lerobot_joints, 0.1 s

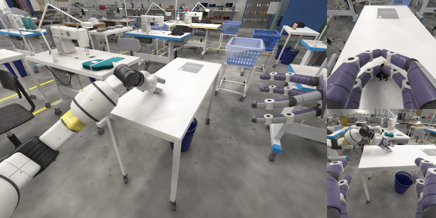R joints 35 55 -5 117 105 -64 63, 695 -317 974, 44 85 -30, 89 -45 5, 202, tips 29 -117 235, 29 116 235, -29 116 235, -29 -116 235. L joints 63 23 -45 85 -144 62 -68, 1056 141 810, 79 -32 -52, -38 -92 0, 0, tips 29 8 235, 29 -10 236, -29 -11 236, -29 14 235. Torso joints 387. Camera 171 10 1265, 80 8 -59, 10 -99 0
{"right_j1.pos": 35.1, "right_j2.pos": 54.6, "right_j3.pos": -4.8, "right_j4.pos": 116.8, "right_j5.pos": 105.1, "right_j6.pos": -64.2, "right_j7.pos": 62.9, "right_grip.pos": 100, "right_thumb_x.pos": 29.5, "right_thumb_y.pos": -116.6, "right_thumb_z.pos": 234.6, "right_index_x.pos": 29.5, "right_index_y.pos": 116.4, "right_index_z.pos": 234.7, "right_middle_x.pos": -29.5, "right_middle_y.pos": 116.4, "right_middle_z.pos": 234.7, "right_ring_x.pos": -29.5, "right_ring_y.pos": -116.4, "right_ring_z.pos": 234.7, "left_j1.pos": 63.1, "left_j2.pos": 22.7, "left_j3.pos": -45.5, "left_j4.pos": 85.5, "left_j5.pos": -143.7, "left_j6.pos": 61.8, "left_j7.pos": -67.8, "left_grip.pos": 0, "left_thumb_x.pos": 29.5, "left_thumb_y.pos": 7.9, "left_thumb_z.pos": 235.3, "left_index_x.pos": 29.5, "left_index_y.pos": -10.3, "left_index_z.pos": 236.3, "left_middle_x.pos": -29.5, "left_middle_y.pos": -11.5, "left_middle_z.pos": 235.6, "left_ring_x.pos": -29.5, "left_ring_y.pos": 13.8, "left_ring_z.pos": 235.4, "t1.pos": 386.5}

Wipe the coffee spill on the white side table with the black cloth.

{"right_j1.pos": 35.2, "right_j2.pos": 54.6, "right_j3.pos": -4.9, "right_j4.pos": 116.8, "right_j5.pos": 105.1, "right_j6.pos": -64.3, "right_j7.pos": 63.0, "right_grip.pos": 100, "right_thumb_x.pos": 29.5, "right_thumb_y.pos": -116.6, "right_thumb_z.pos": 234.7, "right_index_x.pos": 29.5, "right_index_y.pos": 116.3, "right_index_z.pos": 234.7, "right_middle_x.pos": -29.5, "right_middle_y.pos": 116.3, "right_middle_z.pos": 234.7, "right_ring_x.pos": -29.5, "right_ring_y.pos": -116.3, "right_ring_z.pos": 234.7, "left_j1.pos": 64.4, "left_j2.pos": 21.3, "left_j3.pos": -45.9, "left_j4.pos": 81.8, "left_j5.pos": -142.9, "left_j6.pos": 60.5, "left_j7.pos": -69.3, "left_grip.pos": 0, "left_thumb_x.pos": 29.5, "left_thumb_y.pos": -22.5, "left_thumb_z.pos": 219.0, "left_index_x.pos": 29.5, "left_index_y.pos": 35.2, "left_index_z.pos": 209.6, "left_middle_x.pos": -29.5, "left_middle_y.pos": 32.1, "left_middle_z.pos": 211.0, "left_ring_x.pos": -29.5, "left_ring_y.pos": -30.0, "left_ring_z.pos": 211.8, "t1.pos": 386.4}
